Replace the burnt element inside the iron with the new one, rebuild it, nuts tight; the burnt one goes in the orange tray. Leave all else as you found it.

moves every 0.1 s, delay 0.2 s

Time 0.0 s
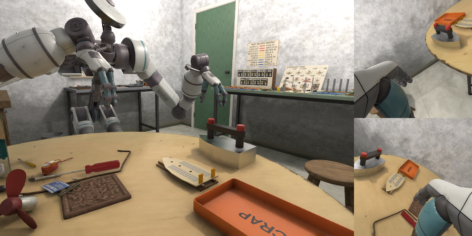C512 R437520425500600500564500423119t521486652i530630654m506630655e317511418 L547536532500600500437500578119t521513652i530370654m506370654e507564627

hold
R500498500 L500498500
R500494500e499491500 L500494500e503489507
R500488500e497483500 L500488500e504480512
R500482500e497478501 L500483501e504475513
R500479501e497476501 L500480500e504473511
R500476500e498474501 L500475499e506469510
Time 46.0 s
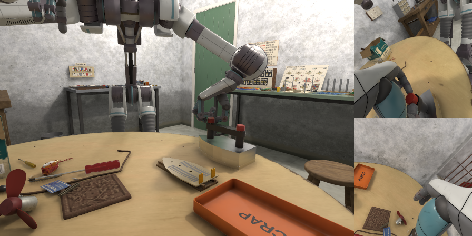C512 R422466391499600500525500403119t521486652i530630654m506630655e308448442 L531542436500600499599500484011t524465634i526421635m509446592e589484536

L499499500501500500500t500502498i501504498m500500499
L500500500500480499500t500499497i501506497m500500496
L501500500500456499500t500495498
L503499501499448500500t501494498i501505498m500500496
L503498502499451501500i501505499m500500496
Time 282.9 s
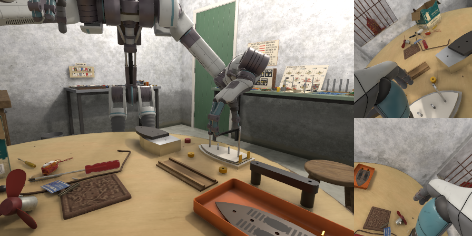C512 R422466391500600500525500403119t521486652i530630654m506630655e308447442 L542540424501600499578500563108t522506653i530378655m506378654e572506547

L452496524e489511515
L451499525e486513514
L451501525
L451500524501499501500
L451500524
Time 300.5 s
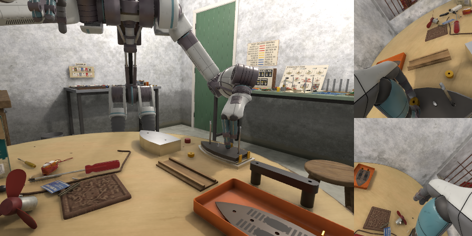C512 R422466391500600500525500403119t521486652i530630654m506630655e308447442 L545556420500600500542500591008t522462653i523422655m509444579e562515555

Le496503500
hold
hold
hold
L500501500500521500500
L499501499500542500500e526478471
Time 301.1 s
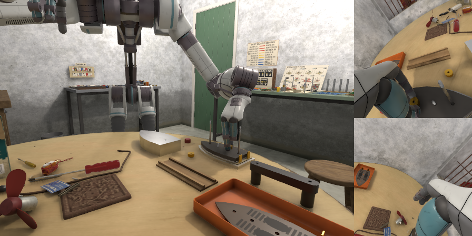C512 R422466391500600500525500403119t521486652i530630654m506630655e308447442 L545557420500600500542500591008t522462653i523422655m509444579e561516555

L501501499501551501500
L500502499501554501500e515481449
L499502499501556501500
L499501499501557501500t499493498
L499501499502544501500t500496499i501504499
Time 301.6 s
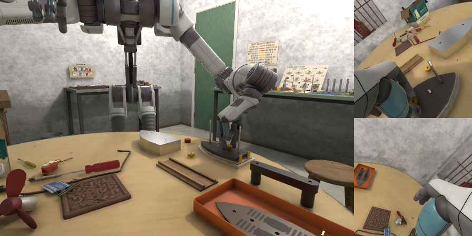C512 R422466391499600500525500403119t521486652i530630654m506630655e308447442 L545557420501600499590499543008t523461653i523422654m509444578e570507539

L499501499502522500500t500499500i500499500
L500500500501508500500t500500499
Lt499500500i500499500
L500500501498489500500t500501500i500499500
L499501501493469500500t500501500i500498500
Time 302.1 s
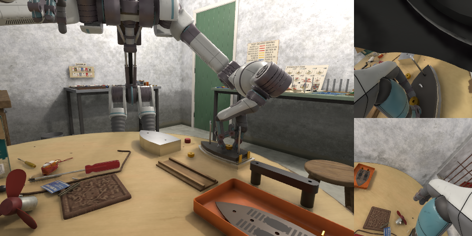C512 R422466391499600500525500403119t521486652i530630654m506630655e308447442 L545558420500600499598500482010t523462653i524421654m509444578e571501521

L500501503489456499500t500503500i499497500
L500499504487451497500t500503500e494519572
L499499504488452495500e485520565
L497499502490456494500i500499500m500501504e477522552
L497499500491459493500m500501506
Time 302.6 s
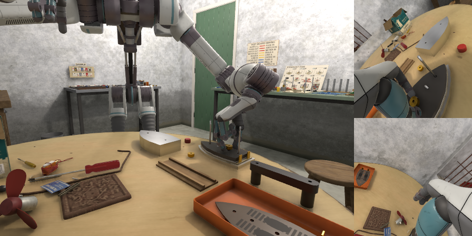C512 R422466391500600500525500403119t521486652i530630654m506630655e308447442 L545558420506599488593499537014t522466653i523418654m509444578e571507543

L496500499493461492500t500501500i500499500m500500507e455532526
L497499499494462492500t499501500i500499500m500500503e450533513
L497499499496461492500t499497500i500502500m500501509e453529503
L498499498498458495500t499494500i500505500m500501508
L499497497499460497500t500495500i501509500
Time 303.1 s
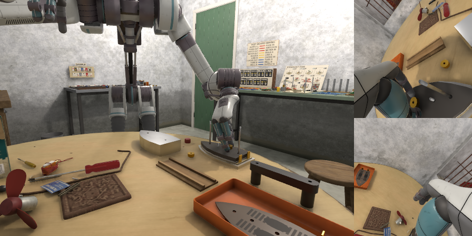C512 R422466391500600500525500403119t521486652i530630654m506630655e308447442 L544558420527596489541499591016t522467653i523417655m509445585e552521560

L499499499500475498500t500496500i501504500
L500499499500490498500t500501500i500499500
Lt500496499i500503499m500500499
Lt501491498i501507498m500501496
Li501508498
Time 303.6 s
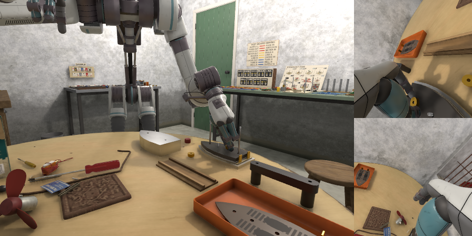C512 R421466391500600500525500403119t521486652i530630654m506630655e308447442 L544557420533594504489500599010t521464653i524421655m509446593e530532555

Lm500500496
L500500501500512500500t500495499i500505499m500500496
L500500502500530500500t500496499i500504499m500500496
L501500503500541500500t501494499i501504499m500500496
L503500503499543501500i501505498m500500496
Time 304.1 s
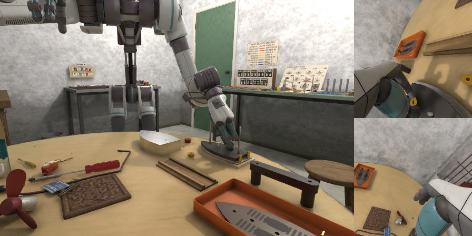C512 R421466391500600500525500403119t521486652i530630654m506630655e308447442 L544557420534594502495500600008t521462653i523422655m509446588e533531556

L503501502500543502500t500492498i501507498m500500496
L503501502500542502500t500492498i501508498m500500496e564450497
L503500501500541502500t500491497i501509498m500499497
L503501501501541502500e537464481
L504501500501541502500t500490497m500498498
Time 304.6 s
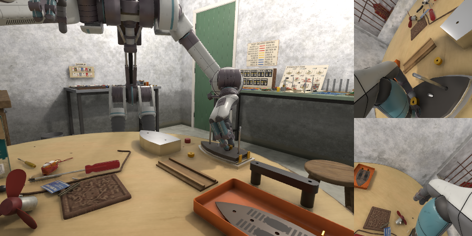C512 R422466391500600500525500403119t521486652i530630654m506630655e308447442 L544557421527593477566499575007t522461653i524423654m509446581e569509561

L504501500501542502500
L504501499501543502500
L503501499501547501500
L503501498501553501500t499492498
L502501497501543501500t500496499i501504499
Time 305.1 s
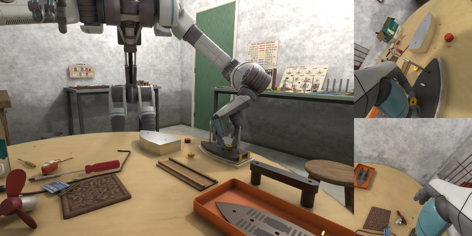C512 R422466391499600500525500403119t521486652i530630654m506630655e308447442 L545557421503594465600499507008t523461653i523422655m509444579e581496548

L501500498502522500500t501500500i500499500
L500500499502507499500t500501500
L499500500501503499500
L499501500500486500500t500501500i500499500
L498501500500461500500t500501500
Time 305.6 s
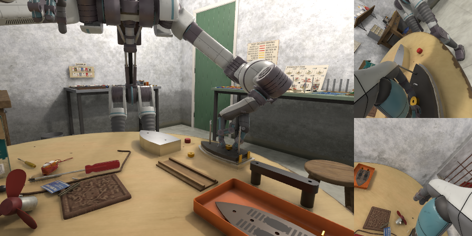C512 R422466391499600500525500403119t521486652i530630654m506630655e308447442 L545557420483594470587500451010t523462653i523421655m509444578e580494529

L497500502500450500500t499503500i499496500
L498499502499452500500
L497499500499455500500t500502500e496508543
L496499499498457500500t500501500m500501504e480523538
L497499499498458500500t500501500m500502509e471531533
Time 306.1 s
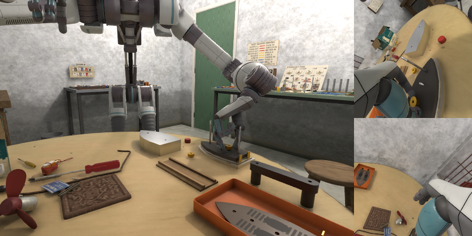C512 R422466391500600500525500403119t521486652i530630654m506630655e308447442 L545558421504594467599500510014t522465653i523418655m509444578e581496547

L498499499498459500500m500502509
L498498498499458499500t499501500m500500507e457537516
L498498498499458499500t499501500m500500506
L498499498499457499500t499499500i500502500m500500505e432547500
L499499497499455498500t500495500i501506500
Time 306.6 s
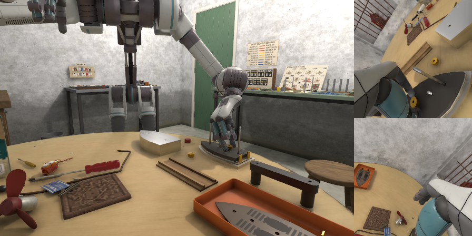C512 R422466391500600500525500403119t521486652i530630654m506630655e308447442 L544558420526594479563500577015t522467653i523417655m509446588e566511561

L499499497500454498500t500491500i501509500
L499498498500465498500t500496500i501505500
L499499499500482498500t500501500i500501500
L501500500500494498500t501497498i500504498m500500499
L501500500500498498500t502492498i501508498m500501496
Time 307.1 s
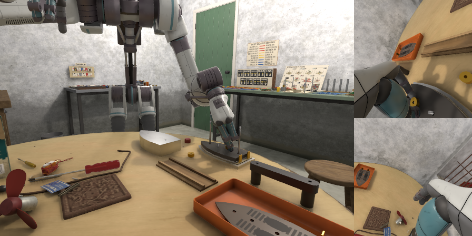C512 R421466391500600500525500403119t521486652i530630654m506630655e308447442 L544557420533595503492500600009t521463654i523421655m509446593e531532556

L500500501500510499500t501495499i501505499
L500500502500529500500t500495499m500500496
L501500503500541500500t500494499i501506498m500500496
L502500503500544501500t500493498i501507498m500500496
L502501503500544502500t501492498i501508498m500500496e572453508
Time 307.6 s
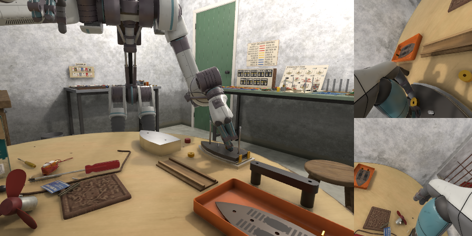C512 R421466391500600500525500403119t521486652i530630654m506630655e308447442 L544557420535594498506500600008t522463653i524422655m509447589e537529558

L502501502500543502500t501491498i501509498m500500496
L503500502500541502500m500500496e554454490
L504500502501541502500t501490498m500500496
L504501501501542502500m500499497e527474475
L504501500501543502500e514486469
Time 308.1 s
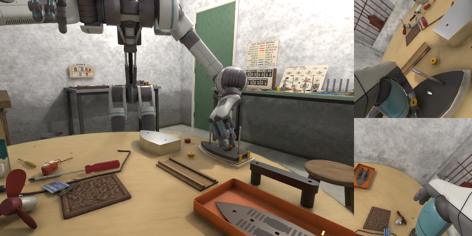C512 R422466391500600500525500403119t521486652i530630654m506630655e308447442 L544557420524593474576499565008t522463653i524423655m509446582e572506560

L503501500501543502500
L503501499501548501500i502510497m500498499
L503501498501554501500
L503501498502543501500
L501500498502520500500
